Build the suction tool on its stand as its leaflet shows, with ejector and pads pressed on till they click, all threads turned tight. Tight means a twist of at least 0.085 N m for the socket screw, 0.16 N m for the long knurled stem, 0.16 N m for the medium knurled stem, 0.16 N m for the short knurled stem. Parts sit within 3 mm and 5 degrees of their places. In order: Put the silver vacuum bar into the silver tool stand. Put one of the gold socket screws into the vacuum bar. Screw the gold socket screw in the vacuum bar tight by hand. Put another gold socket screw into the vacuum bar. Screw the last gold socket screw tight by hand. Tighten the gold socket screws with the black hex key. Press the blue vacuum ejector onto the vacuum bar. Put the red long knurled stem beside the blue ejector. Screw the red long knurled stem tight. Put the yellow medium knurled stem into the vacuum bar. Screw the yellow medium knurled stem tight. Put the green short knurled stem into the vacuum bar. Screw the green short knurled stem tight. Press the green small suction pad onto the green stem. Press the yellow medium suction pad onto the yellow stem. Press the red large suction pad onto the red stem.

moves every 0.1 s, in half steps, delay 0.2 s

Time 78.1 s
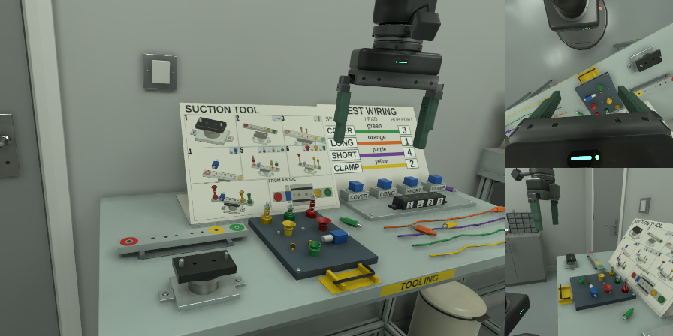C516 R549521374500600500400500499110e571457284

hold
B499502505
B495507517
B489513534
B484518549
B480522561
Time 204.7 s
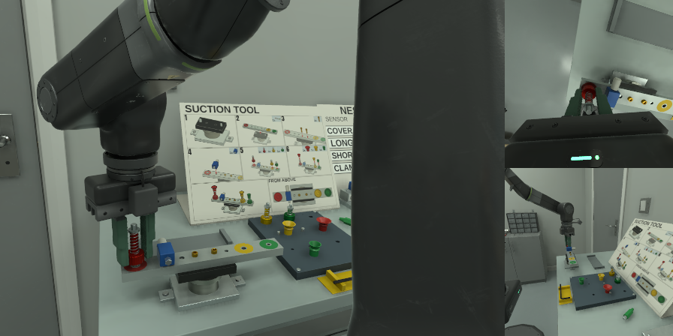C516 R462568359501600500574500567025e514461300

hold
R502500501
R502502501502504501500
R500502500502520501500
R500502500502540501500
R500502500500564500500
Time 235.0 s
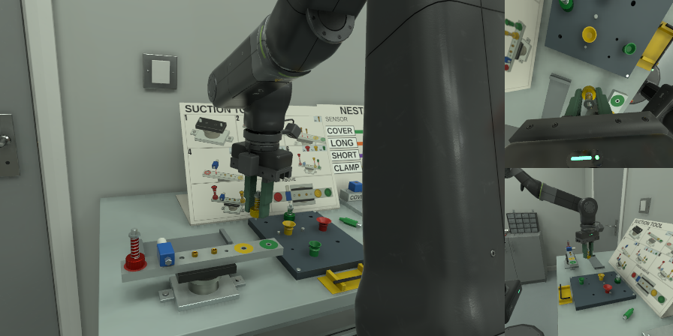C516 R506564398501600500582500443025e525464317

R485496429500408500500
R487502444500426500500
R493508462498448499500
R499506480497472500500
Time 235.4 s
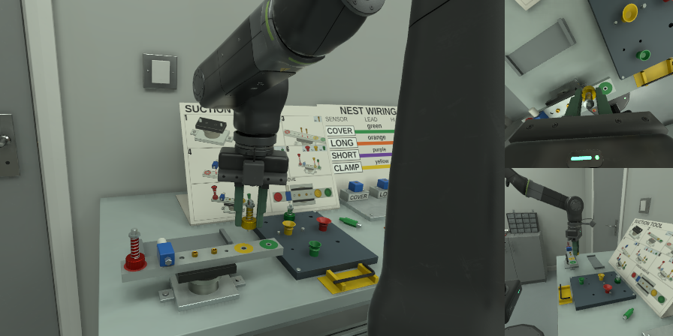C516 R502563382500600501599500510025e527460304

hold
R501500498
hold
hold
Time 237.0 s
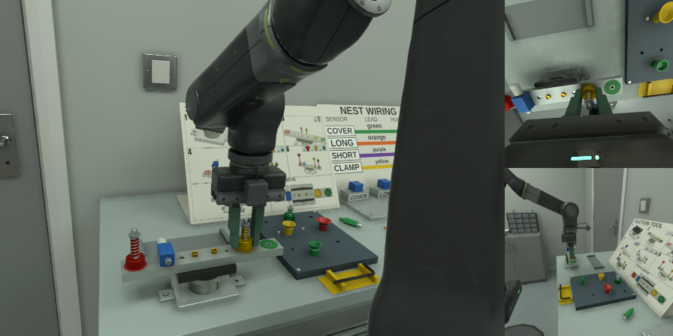C516 R502569377500600499594500534025e527460304

hold
R500500500
R500502500502502501500
R500502500502518501500
R500502500500540500500
R502502501500564500500
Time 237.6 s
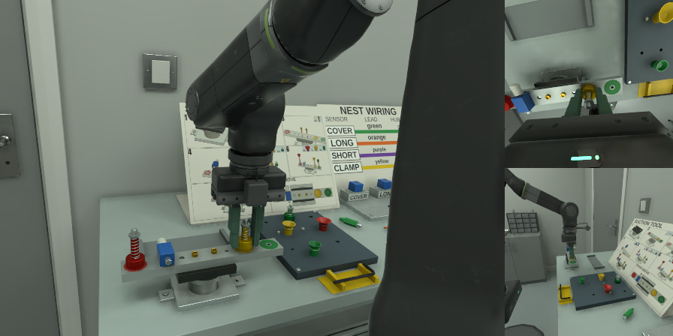C516 R502569377500600500594500534025e527460304

R502502501500586500500
R502502501500604500500
R502502501501616498500
R502502501501622498500
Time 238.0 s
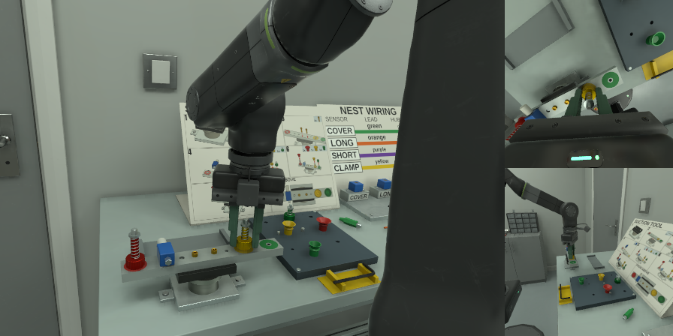C516 R502569377500600500600500491025e527460304

R503502500500622500500
R503502500500622500500
R503502500500624500500
R503502500500624500500
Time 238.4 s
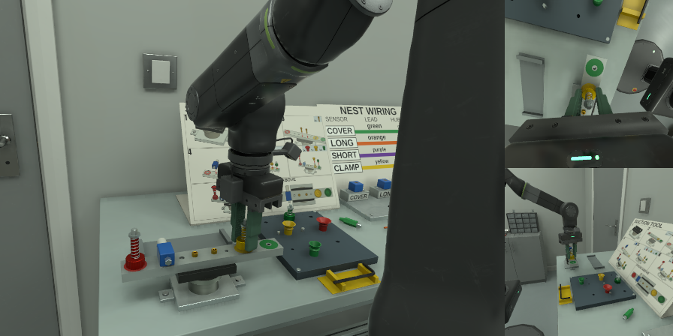C516 R501569377500600500558500418025e527460304

R501502498500622500500
R501502498500622500500
R501502498500624500500
R503502497500624500500
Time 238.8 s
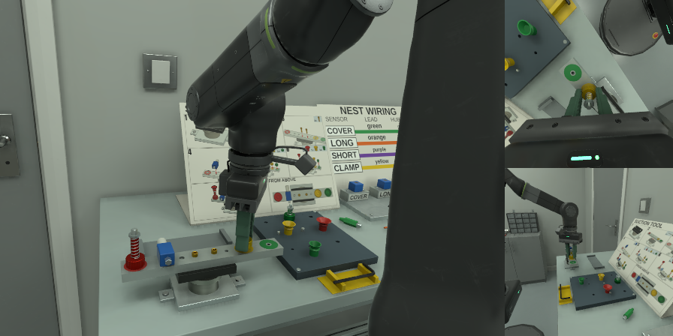C516 R501569377500600500472500404025e527460304

R503502497500622500500
R501502498500622500500
R501502498500622500500
R500502497500624500500
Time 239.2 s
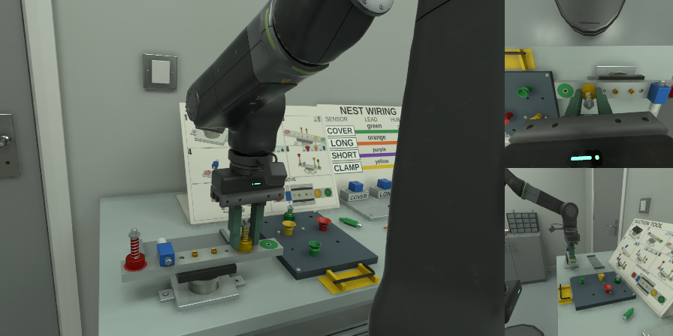C516 R502569377500600500407500462025e527460304

R500502497500624500500
R500502497500622500500
R500502497500622500500
R498502499500622500500
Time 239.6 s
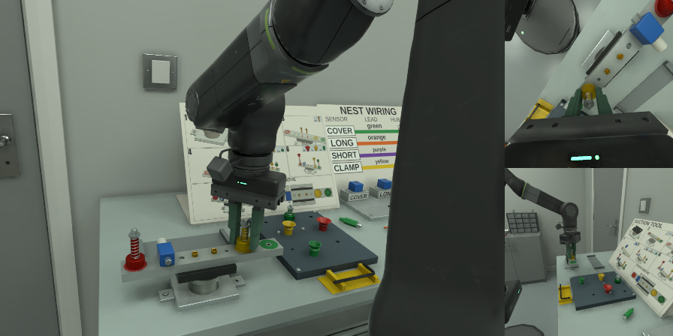C516 R502569377500600500413500549025e527460304

R498502499500622500500
R498502499502624501500
R500502500502624501500
R500502500500622500500
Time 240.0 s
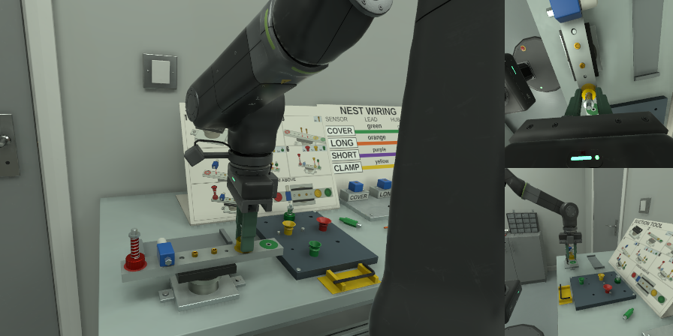C516 R502569377500600500483500599025e527460304

R500502500500614500500
R500502500502574501500
hold
hold
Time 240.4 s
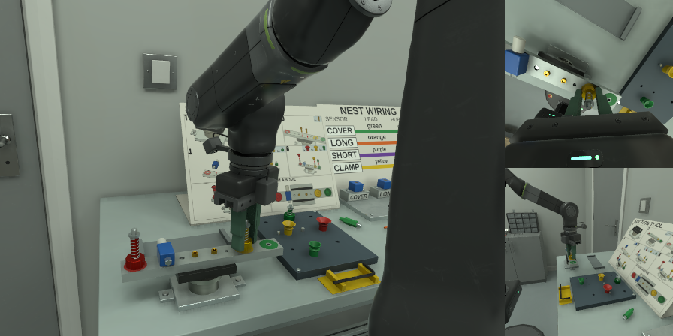C516 R502569377500600500565500576025e527460304

hold
R500502500500482500510
R500502500500460500508
R500502500500436500500
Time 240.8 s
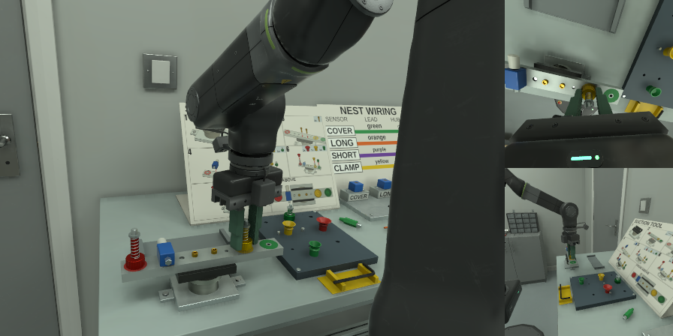C516 R502569377500600500574500567025e527460304

R498502499500414500500
R498502499500396500500
R501500498500384500500
R501500498500380500500
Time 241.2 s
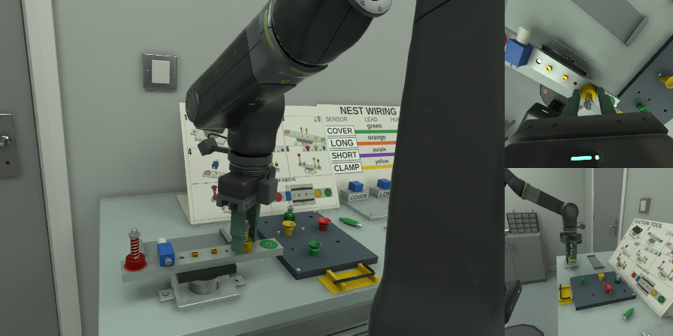C516 R501569377500600500538500593033e527460304

R501500498500378500500
R501498498500378500500
R501498498500380500500
R501498498500380500500
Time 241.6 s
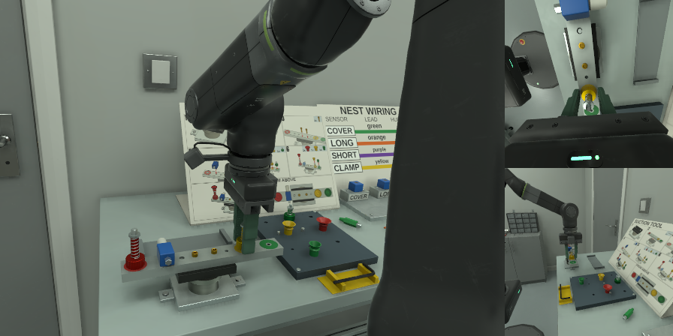C516 R501569377500600500453500588033e527460304

R501498498500378500500
R501498498500378500500
R501500498500378500500
R501500498500380500500
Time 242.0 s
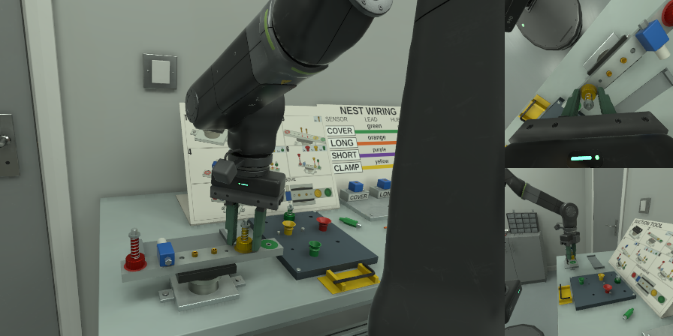C516 R501569377500600500402500519033e527460304

R501498498500380500500
R501498498500378500500
R501498498500378500500
R502500501501378498500
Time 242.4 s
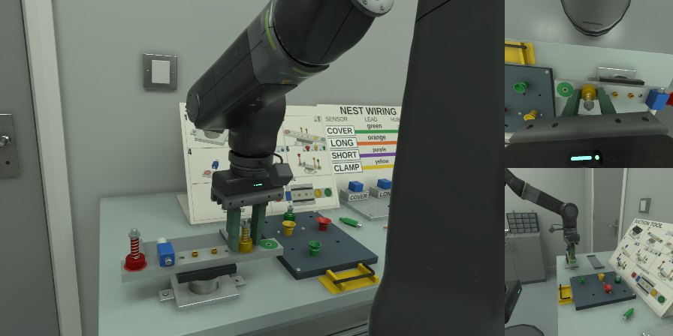C516 R502569377500600500424500435033e527460304

R502500501501378498500
R501500498500380500500
R501498498500380500500
R500498500500378500500
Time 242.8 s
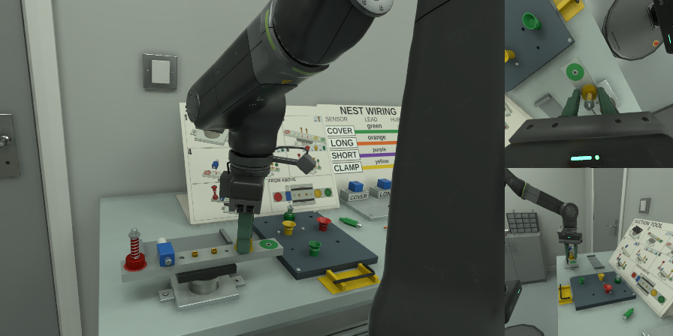C516 R502569377500600500504500400033e527460304

R500498500500378500500
R498500499500380500500
R500498497500380500500
R501498498500378500500
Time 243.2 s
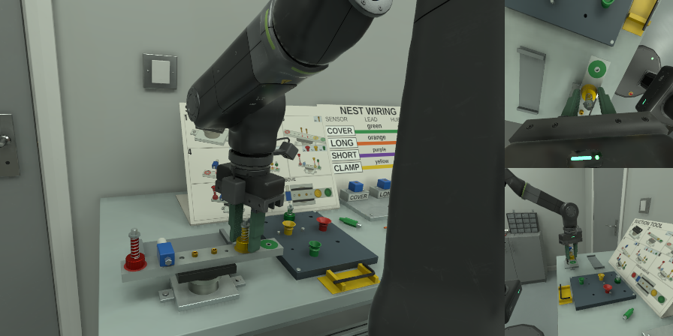C516 R502569377500600500580500440033e527460304

R500498500500386500500
R500500500500428500500
hold
R501500498500496500500
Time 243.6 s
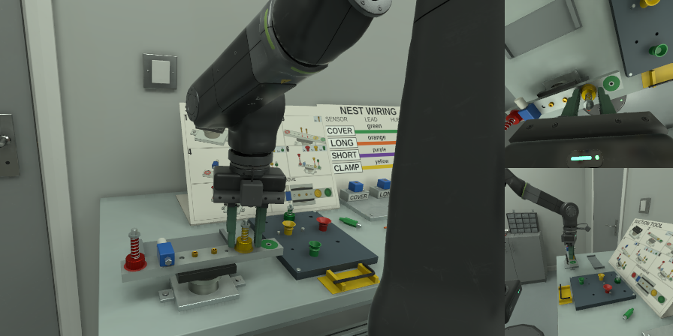C516 R502569377500600500597500523033e527460304

hold
hold
R501498498502520501467
R501498498502542501500
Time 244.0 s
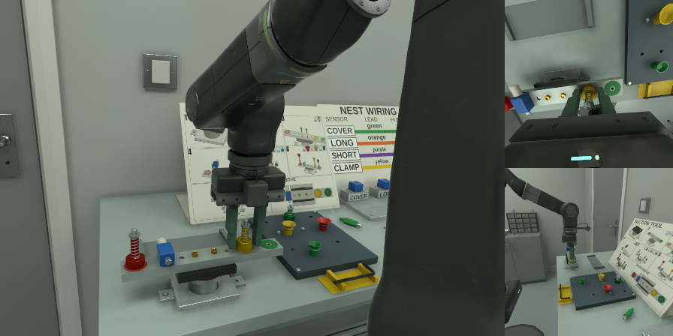C516 R502569377500600500594500535033e527460304

R501498498500564500500
R501500498500584500500
R501500498500602500500
R501500498500616500500
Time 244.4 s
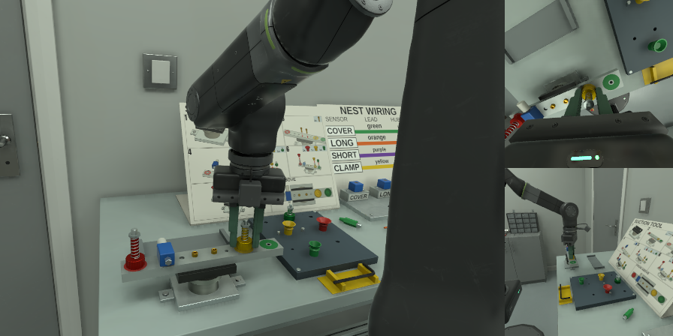C516 R502569377500600500600500499026e527460304

R501500498500620500500
R501500498500622500500
R501500498500622500500
R501500498500622500500
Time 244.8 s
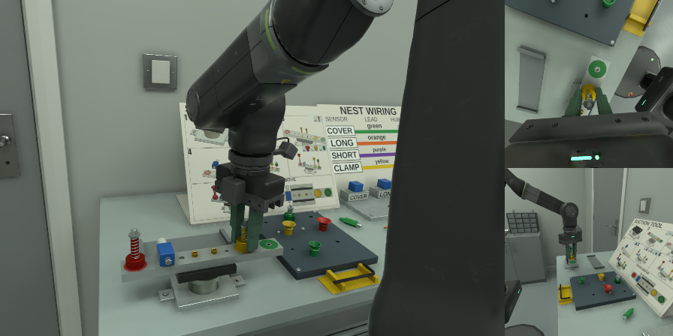C516 R502569377500600500566500425025e527460304

R501500498500622500500
R501500498500620500500
R501500498500620500500
R501500498500622500500
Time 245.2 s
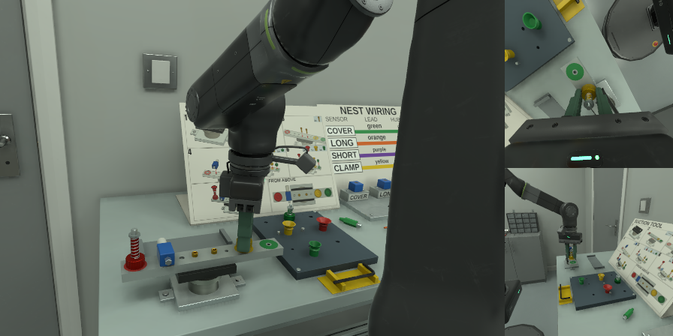C516 R502569377500600500482500402025e527460304

R501500498500622500500
R501500498500622500500
R501500498500622500500
R500500500500622500500
